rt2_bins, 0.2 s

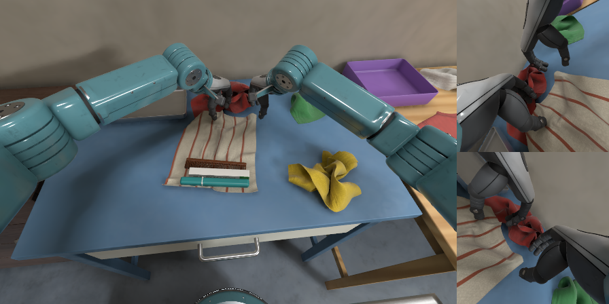R 648 -144 817, 0 0 -100, 99 17 0, 42, tips 15 19 124, 21 75 126, 4 75 125. L 651 -29 817, 0 0 -100, -82 57 0, 44, tips 15 -18 124, 21 -77 125, 4 -77 126. Base. Head -6 54. Camera 178 -7 1262, 58 -6 -81, -10 -99 0

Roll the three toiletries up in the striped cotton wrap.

0 125 125 141 128 130 128 121 128 128 128 128 128 128 128 128 128 123 132 141 128 126 130 91 128 130 128 128 126 128 128 126 128 128 128 128 128 128
